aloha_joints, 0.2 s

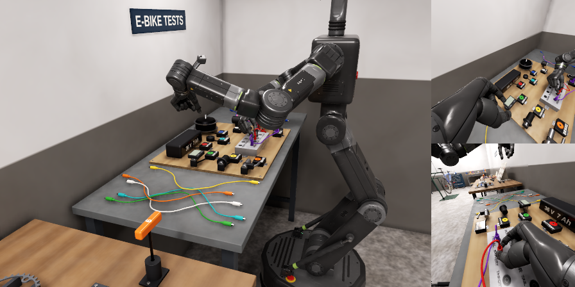R joints 52 36 -84 97 109 -40 -12, 314 26 901, -56 39 -73, 51 86 6, 0, tips 17 36 124, 16 57 125, 6 45 63, -10 43 56, -22 42 51. L joints 41 62 -15 76 107 -92 -14, 439 400 1112, -29 -49 -82, -87 50 1, 10, tips 15 -29 125, 15 -64 126, 6 -44 74, -10 -40 66, -21 -39 60. Torso joints 387. Base. Camera -69 1474 1421, 35 -87 -35, -93 -36 -2
[0.719, 1.088, -0.261, 1.331, 1.868, -1.608, -0.237, 0.11, 0.015, -0.029, 0.125, 0.015, -0.064, 0.126, 0.006, -0.044, 0.074, -0.010, -0.040, 0.066, -0.021, -0.039, 0.060, 0.910, 0.628, -1.459, 1.698, 1.901, -0.691, -0.209, 0.00, 0.017, 0.036, 0.124, 0.016, 0.057, 0.125, 0.006, 0.045, 0.063, -0.010, 0.043, 0.056, -0.022, 0.042, 0.051, 0.387, 0.000, 0.000, 0.000]

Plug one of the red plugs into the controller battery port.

[0.719, 1.088, -0.261, 1.333, 1.868, -1.608, -0.236, 0.11, 0.015, -0.029, 0.125, 0.015, -0.064, 0.126, 0.006, -0.044, 0.074, -0.010, -0.040, 0.066, -0.021, -0.039, 0.059, 0.900, 0.625, -1.457, 1.688, 1.901, -0.691, -0.223, 0.00, 0.021, 0.067, 0.110, 0.022, 0.029, 0.110, 0.006, 0.045, 0.063, -0.011, 0.043, 0.055, -0.021, 0.041, 0.051, 0.387, 0.000, 0.000, 0.000]
